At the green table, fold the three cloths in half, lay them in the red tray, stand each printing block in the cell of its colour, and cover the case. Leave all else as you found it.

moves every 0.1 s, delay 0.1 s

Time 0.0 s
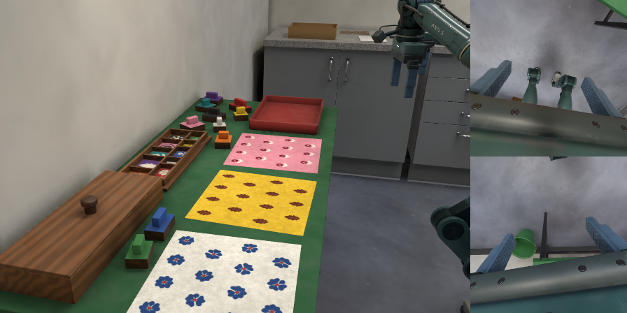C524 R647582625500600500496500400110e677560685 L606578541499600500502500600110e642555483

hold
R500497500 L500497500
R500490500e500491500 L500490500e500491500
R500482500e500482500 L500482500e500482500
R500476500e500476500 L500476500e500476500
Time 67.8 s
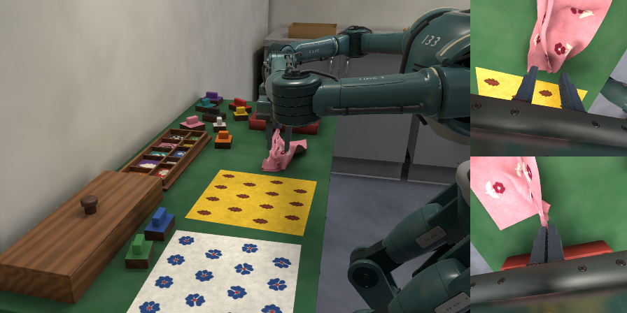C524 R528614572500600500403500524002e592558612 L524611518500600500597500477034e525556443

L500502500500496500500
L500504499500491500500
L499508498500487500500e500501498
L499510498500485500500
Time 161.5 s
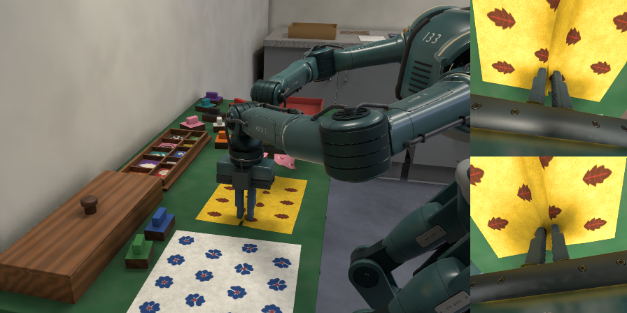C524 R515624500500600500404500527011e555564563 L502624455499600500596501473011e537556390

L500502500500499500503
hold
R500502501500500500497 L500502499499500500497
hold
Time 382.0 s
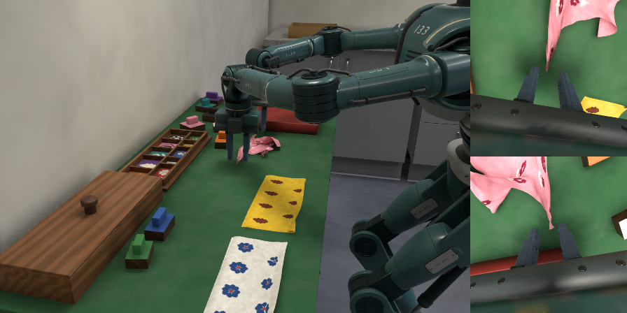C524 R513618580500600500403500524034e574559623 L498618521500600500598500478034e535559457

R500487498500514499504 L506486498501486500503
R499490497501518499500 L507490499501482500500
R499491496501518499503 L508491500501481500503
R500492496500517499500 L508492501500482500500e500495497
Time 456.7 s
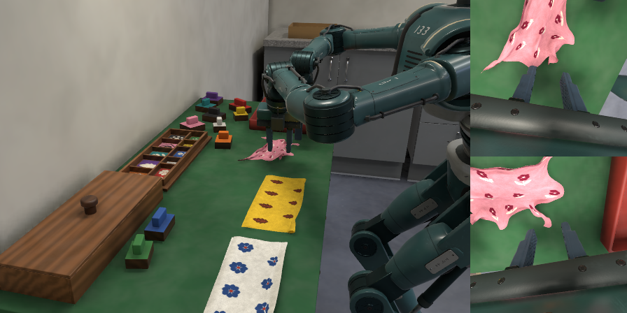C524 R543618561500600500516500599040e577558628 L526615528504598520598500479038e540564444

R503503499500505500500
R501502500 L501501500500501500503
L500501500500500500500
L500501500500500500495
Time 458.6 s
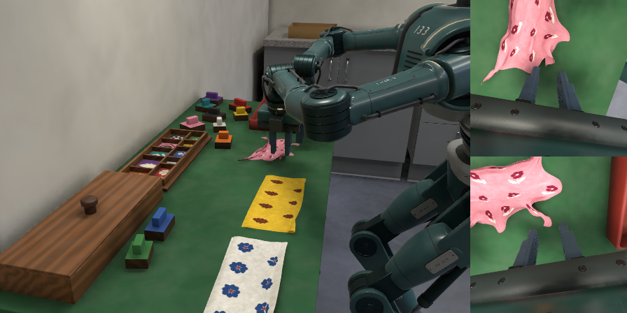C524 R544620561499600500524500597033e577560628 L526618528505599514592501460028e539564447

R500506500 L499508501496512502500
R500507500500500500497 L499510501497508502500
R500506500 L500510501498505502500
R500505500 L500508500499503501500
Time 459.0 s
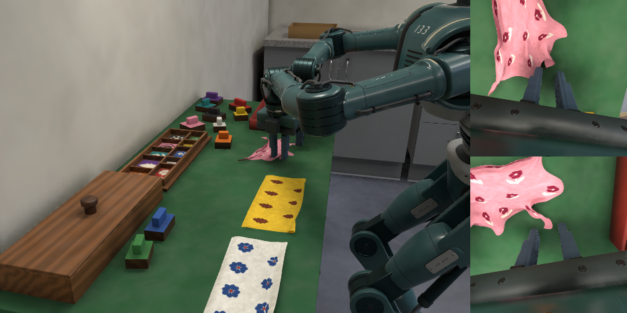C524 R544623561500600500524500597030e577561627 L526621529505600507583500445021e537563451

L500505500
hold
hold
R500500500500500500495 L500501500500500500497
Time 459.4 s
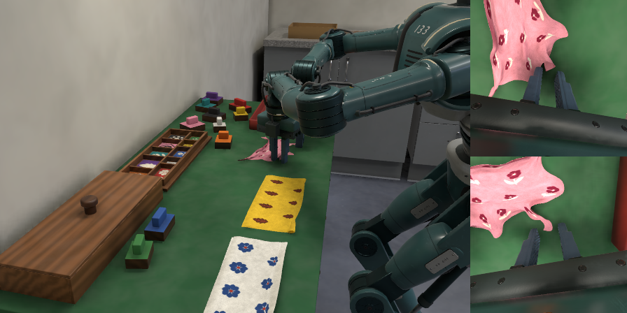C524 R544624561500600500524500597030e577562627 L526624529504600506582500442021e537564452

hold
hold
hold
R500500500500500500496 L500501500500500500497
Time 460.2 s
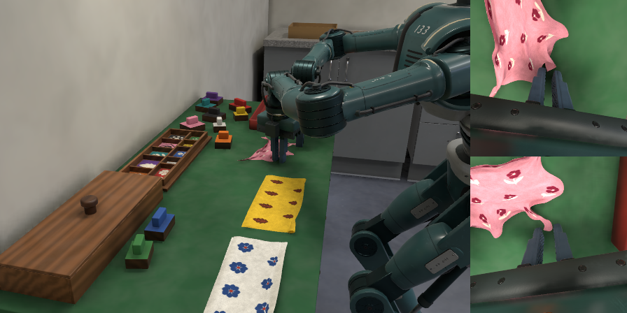C524 R544624561500600500524500597017e577562627 L526624529504600506582500442012e537564452

hold
R500500500500500500496 L499501500500500500496
hold
hold
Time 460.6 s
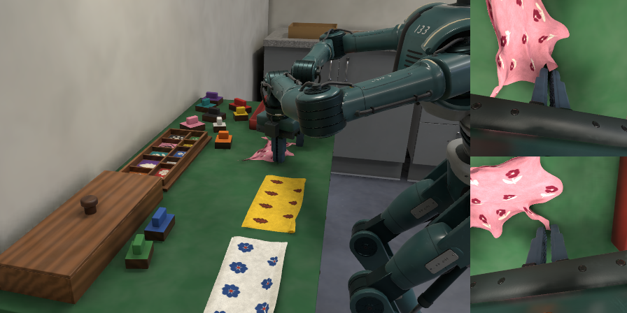C524 R544624561500600500524500597009e577562627 L526624529504600506582500442006e537564452

L500501500
R499500500500500500497
hold
R500500500500500500505 L500501500500500500504
L500501500500500500504
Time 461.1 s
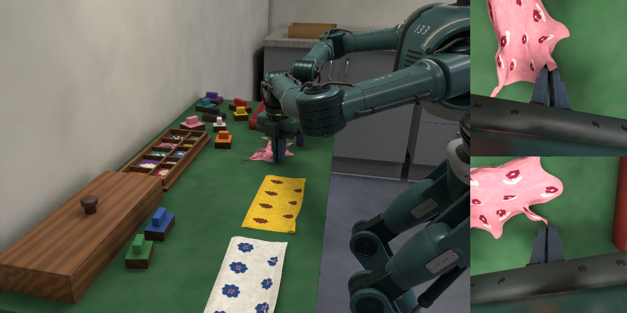C524 R544624561500600500524500597002e577562627 L526624529504600506582500442006e537564452

L499501500500500500497
hold
hold
R500500500500500500495 L500501500500500500495
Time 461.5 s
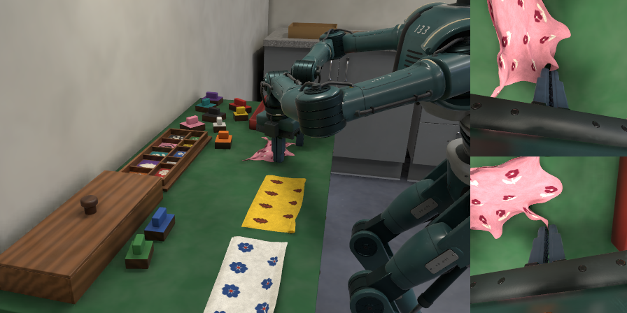C524 R544624561499600500524500597004e577562627 L525624529504600506582500442003e537564452

hold
hold
hold
hold
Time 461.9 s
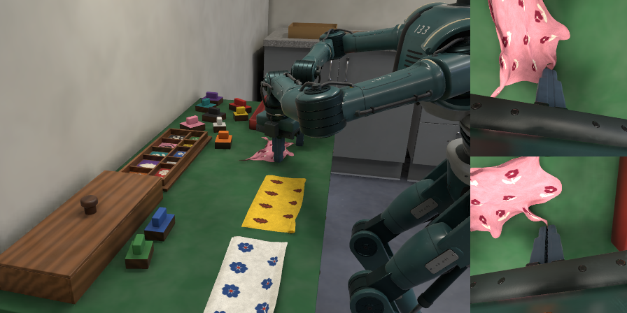C524 R544624561499600500524500597002e577562627 L525624529504600506582501442000e537564452

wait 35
L501498499499500500514
L501495498499500500515
L501494499500498500500
L502495499501496500516
L503497499500495500500
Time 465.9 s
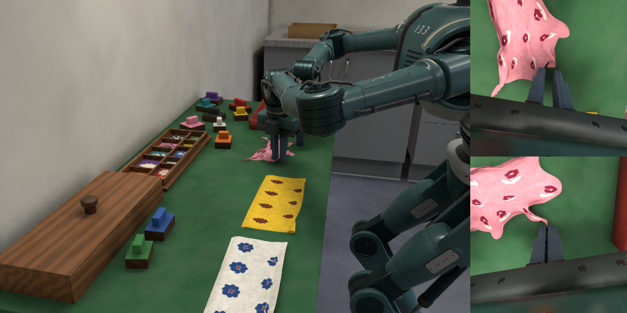C524 R544624561499600500524500597002e577562627 L526622529504600506582500443015e537563452

L503499499500496500500
L502500500500497500500
L500500500
hold
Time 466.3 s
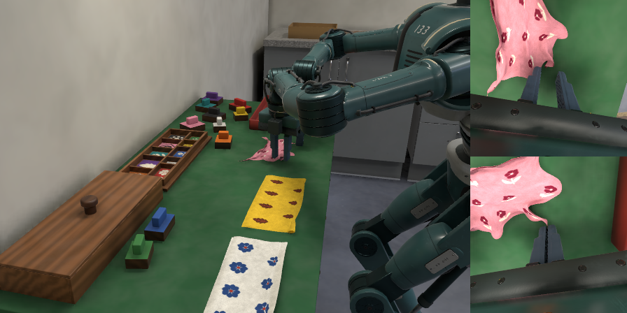C524 R544624561499600500524500597002e577562627 L527621528503600506585500448025e537563451

hold
L503500503500502500500
L506500505500503500500
L506501504
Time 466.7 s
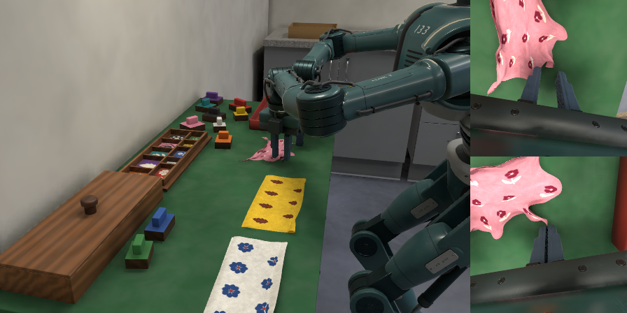C524 R544624561499600500524500597002e577562627 L527621529504600506585500447025e537563451

L504503503500502500500
L502506502
L501507501
L500505500
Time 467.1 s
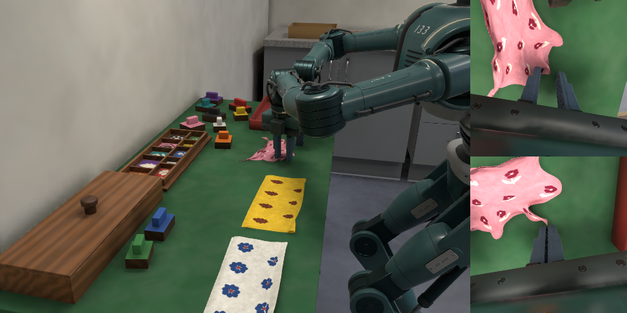C524 R544624561499600500524500597002e577562627 L529623530504600506584500445025e537564453

hold
hold
L499501500500500500496
L499501501500500500493
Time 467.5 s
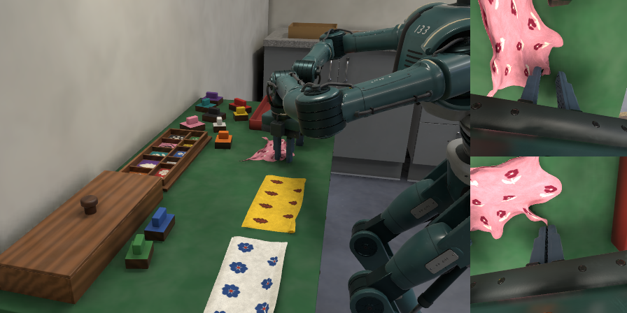C524 R544624561499600500524500597002e577562627 L529624530503600506584500445024e537565453

L499501501
L499501501500500499496
hold
L499501501500500500497
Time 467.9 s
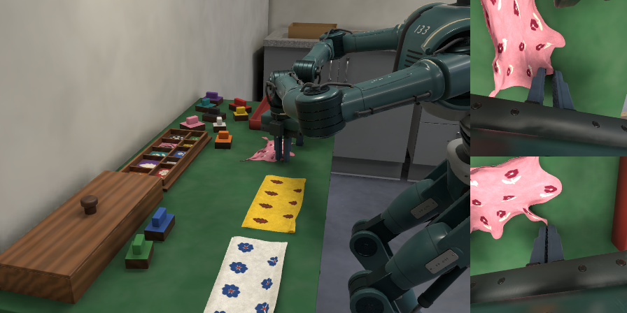C524 R544624561499600500524500597002e577562627 L528624531504600506583500445013e537565453

hold
L499501501500500500497
hold
L499501501500500500497
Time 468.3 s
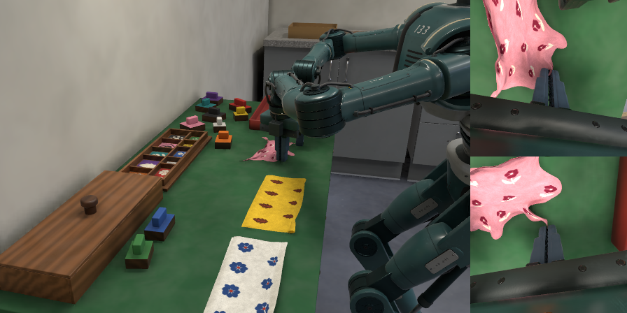C524 R544624561499600500524500597002e577562627 L528624531503600506583500445004e537565453

hold
L499501502
L498501502
hold
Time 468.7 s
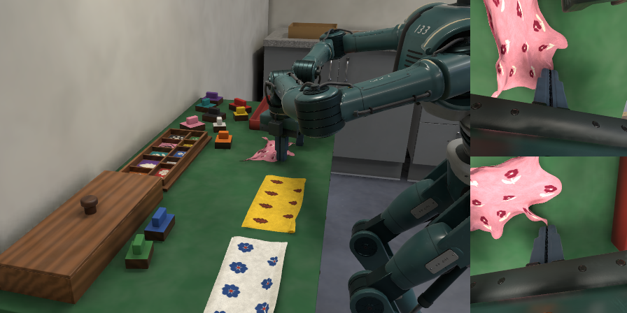C524 R544624561499600500524500597002e577562627 L528624531503600506583500445002e537565454

hold
L499501501
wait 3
R500499501500497500500 L499499500500499500500
R500498501500493500500 L499498499500498500500
R499497502500491500500 L500497499499497500500
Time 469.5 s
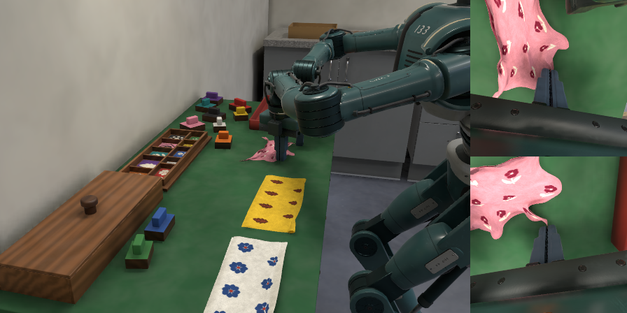C524 R544624561499600500522500597002e577562627 L527624532503600506584500445002e537565454

R499497502500489500500 L501496498499497500500
R500497503500487500500 L501495497499497500500
R500497503500484500500 L501495496499496501500
R500496504500483500500 L501496496499496501500
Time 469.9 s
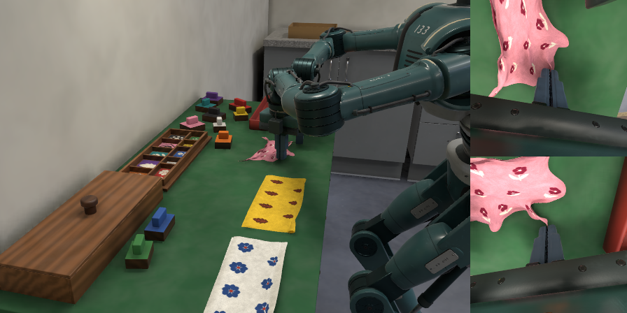C524 R544623561500600500509500600002e578560628 L527622531503600505586500448002e537564454

R500497505500482500500 L501497495499496500500
R500497506500481500500 L501497495499496500500
R500497507500480500500 L501497494499496500500
R500498507500481500500 L501498494499496501500
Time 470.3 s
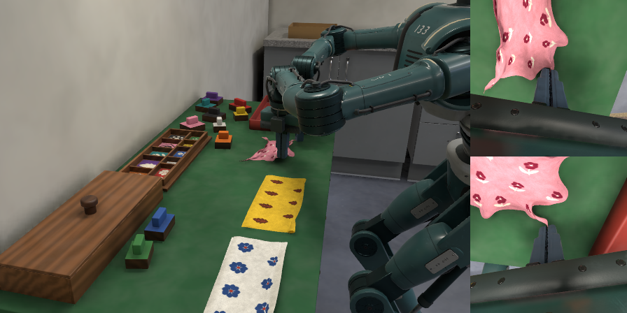C524 R544621563500600500484500599002e579559630 L528621529502600504589500454002e537563452

R500498507500482500500 L501498494499496501500
R500498507500484500500 L501499494499497500500
R500498507500484500500 L501499495499497500500
R500499506500484500500 L501499495500497500500
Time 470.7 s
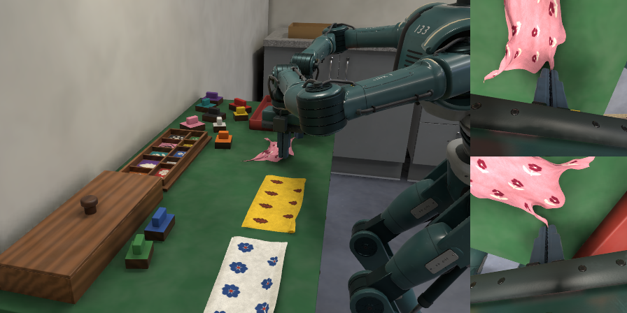C524 R544620567500600500456500590002e580557632 L528620526501600503591500459002e537563450

R500499506500484500500 L501498495500497500500
R500499506500484500500 L500499495499496500500
R499498506500483500500e501493502 L500499495499496500500
R499498506500482500500 L500499495499496500500
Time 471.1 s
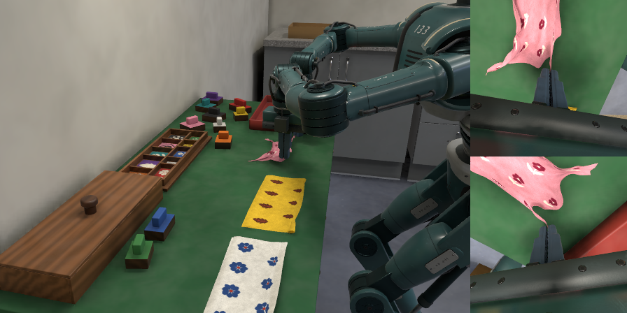C524 R544620569500600500438500579002e582557633 L529619524501600502593500462002e538562449

R499498505500481500500 L500498495499496501500
R500499505500481500500 L500498495499495501500
R500498505500481500500 L500499495500495500500
R500498505500482500500 L500499495500496500500
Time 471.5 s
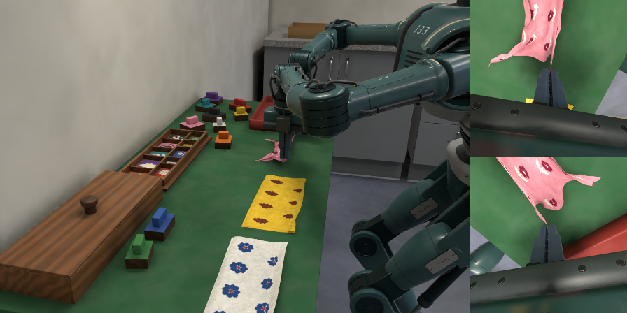C524 R543619571500600500418500557002e582555635 L529618522500600501595500469002e538562447

R500499505501484500500 L500499496499497500500
R500499504501486500500 L500499497499497500500
R499499503500488500500 L500500497500497500500
R500499502500490500500 L500500497500497500500
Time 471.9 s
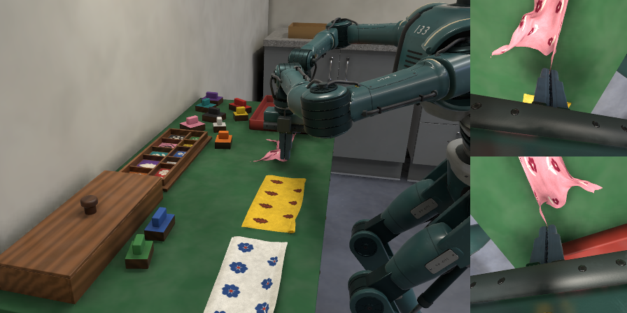C524 R543618573500600500407500536002e583554636 L529618521500600500597500474002e539562446

R500500502500492500500
R500500502500495500500
R500500501500498500500
R500500500
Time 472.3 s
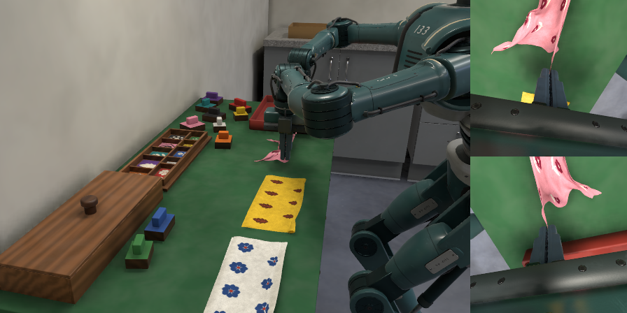C524 R543618574500600500403500525002e584554636 L529618520500600500597500477002e539562445

hold
hold
R497499500500496500500 L497499500500503500500
R494497500500492500500 L494497502500506500500
R490496500500489500500 L491496504500509500500e497493505
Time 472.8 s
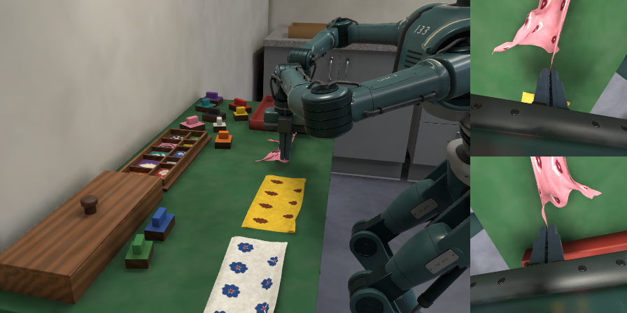C524 R543618574500600500403500524002e584553636 L529618520500600500597500476002e539562445

R488496500500487500500 L490496505500512500500
R487496499500484500500 L488496505500515500500
R486497498500483501500 L488497505500516500500
R486498497500483501500 L488498506500516501500
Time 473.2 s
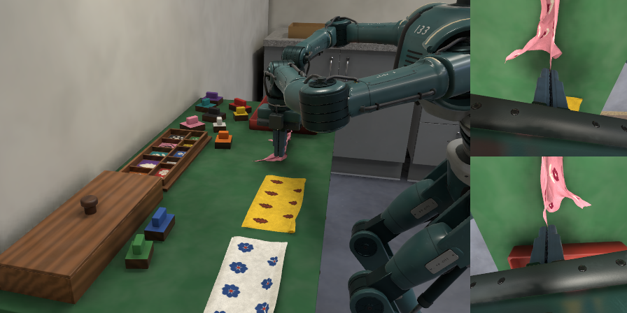C524 R539616574500600500400500507002e582553634 L525616521500600500592500462002e538560448

R486499497500483500500 L489499507500516501500
R487499496500483500500 L490499507500516500500
R487499496500483501500 L491500507500516500500
R488500496500483501500 L490500506500516500500
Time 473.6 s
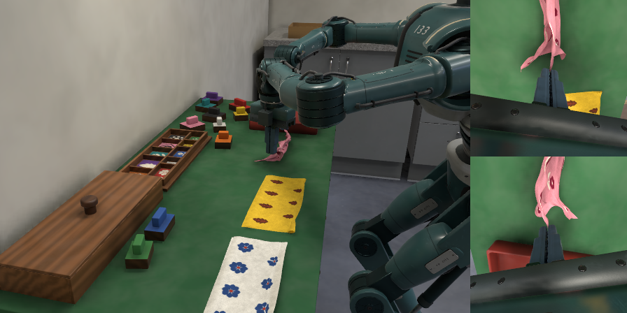C524 R532615573500600500402500479002e579552631 L519615524500600500579500439002e537559451

R488500496500482500500 L490501505500516500500
R489501497500482500500 L491501505501515500500
R491502497500483500500 L493502504501513501500
R493502498500486500500 L494502503500511501500
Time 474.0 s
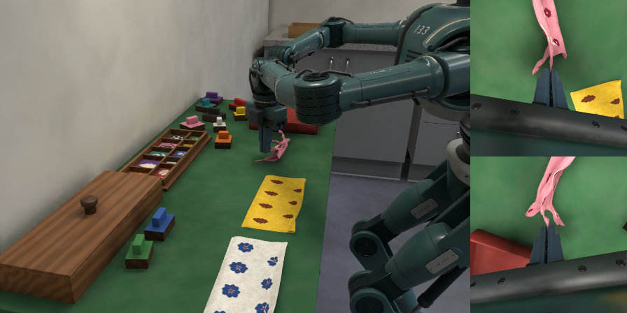C524 R528615571500600500409500458002e576552627 L516616526500600500565500424002e536559454

R495502498500490500500 L496502502500509500500
R497501499500494500500 L498501502500505500500
hold
hold
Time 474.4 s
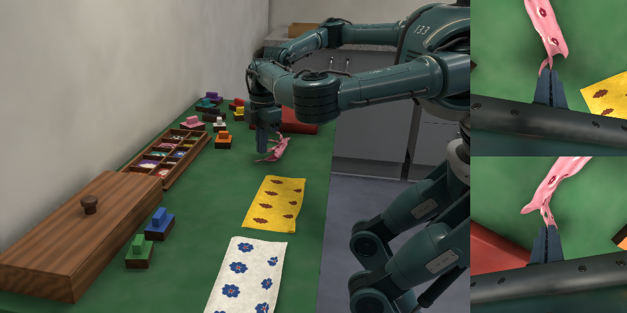C524 R525616570500600500419500441002e575553626 L514616528500600500553500415002e535559456

hold
hold
hold
hold
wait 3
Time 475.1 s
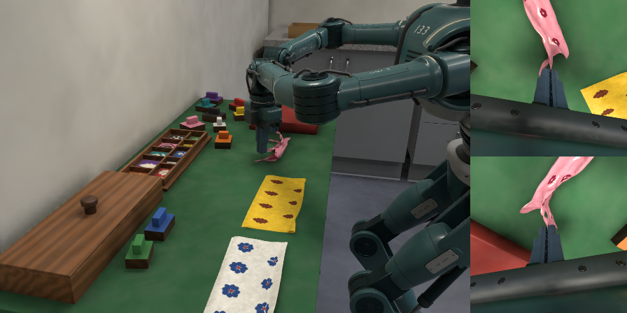C524 R525616570500600500419500441002e575553626 L514616528500600500553500415002e535559456

hold
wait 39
R498502501500498500500 L497501499500501500500
R495504501500495500500 L493503499500502500500
R494506501500493500500 L491505499500502500500
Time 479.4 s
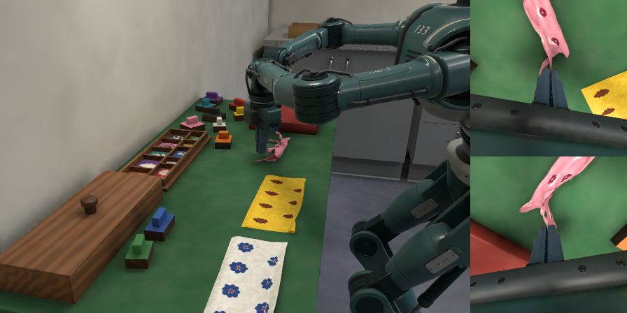C524 R525617571500600500420500440002e575553626 L513617527500600500552500415002e535559456

R493506502500493500500 L492507500500502500500
R494507502500493501500 L492508499500502500500
R494508501500493501500 L493508499
R495509501500494500500 L494508499
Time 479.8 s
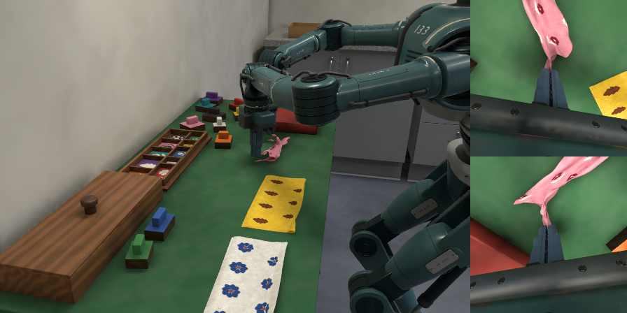C524 R522619571500600500427500432002e574554624 L509620527500600500550500413002e535560457

R496508501500496500500 L496507500
R498505501500498500500 L497504500
hold
hold
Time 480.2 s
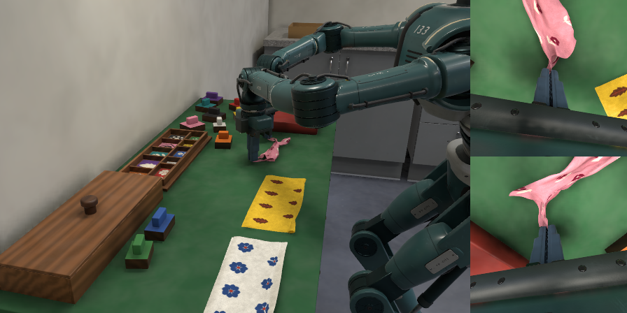C524 R521622571500600500430500428002e574555623 L508622527500600500550500413002e536561457

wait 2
R500500500500499500514 L500500500500500500514
R500500500500499500506 L501500500500500500506
R500501500500500500500
R501501500500500500494 L501501501
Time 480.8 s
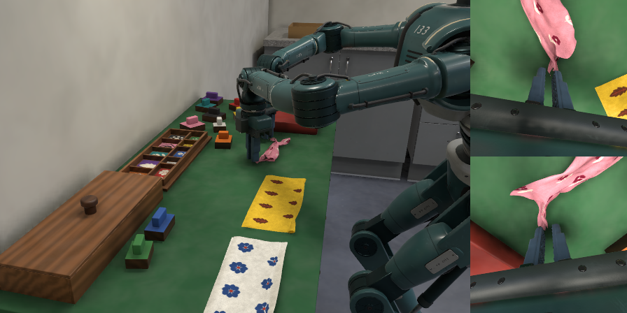C524 R521622571500600500431500428016e574555623 L508622527500600500550500413011e536561457

L500501501500500500505
hold
hold
hold
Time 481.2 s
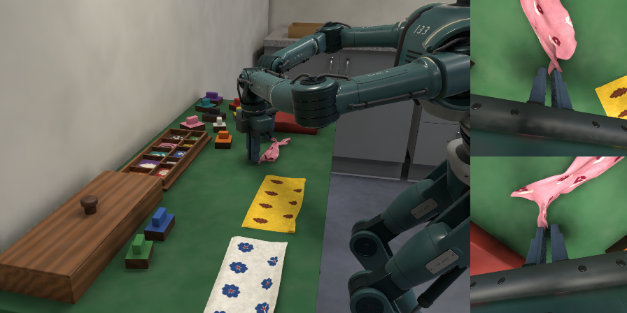C524 R521622571500600500431500428009e574556623 L508622527500600500550500413010e536561457

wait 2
R500500499500500500506 L501500500500500500505
R501500499500500500512 L501501500500500500509
R501500498 L502501500
R502501499500500500505 L502501501500500500505
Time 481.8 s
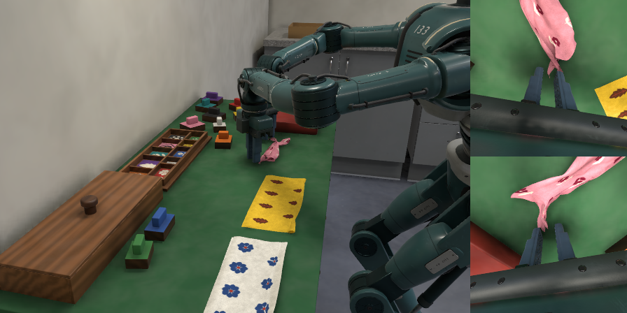C524 R521622571500600500431500428021e574556623 L508622527500600500550500413019e536561457

R502501499
L501501501
R500500499
hold
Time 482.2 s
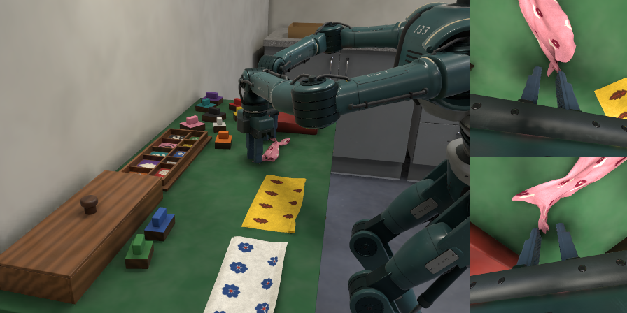C524 R522623571500600500431500428026e574556623 L509623528500600500550500413024e536562458

hold
hold
R501500500 L501500499500500500504
R502501500500500500505 L501501498500500500507
R502501501 L501501498
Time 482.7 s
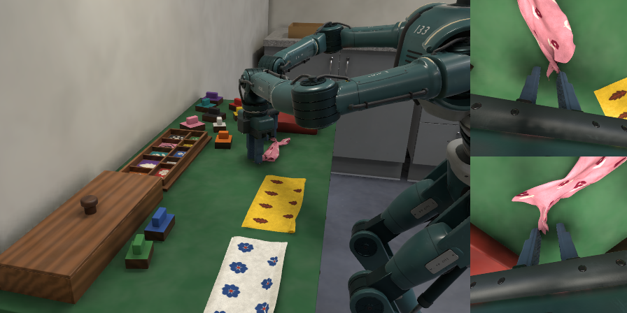C524 R522623570500600500431500428026e574556623 L509623527500600500550500413031e536562457

R502501501 L501501498500500500504
R501501500 L501501498e500497497
R501502500 L501501498500500500503
R502502500 L501500498
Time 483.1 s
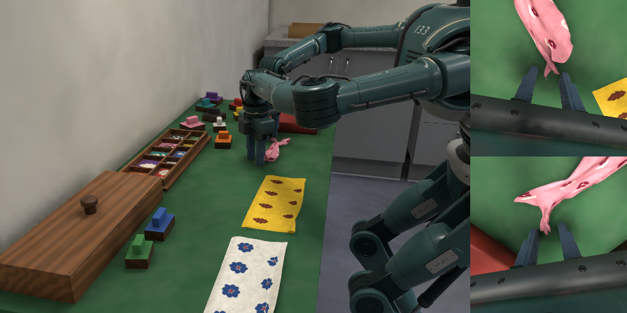C524 R522623571500600500431500428031e574556624 L510623527500600500550500413038e536561456

L501500499
R501500500500500500503 L500500499
hold
R500500500500500500497
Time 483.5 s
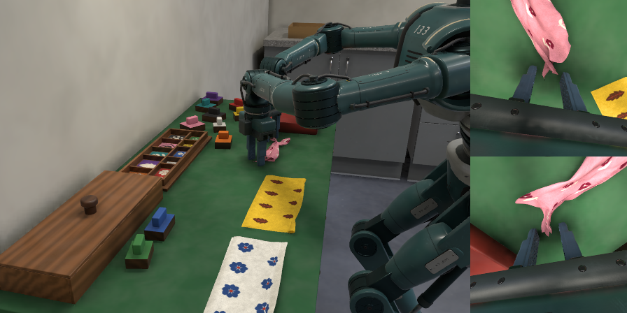C524 R523623571500600500431500428034e574556624 L510623526500600500550500413038e536561456

hold
hold
hold
hold
L501501501500500500497
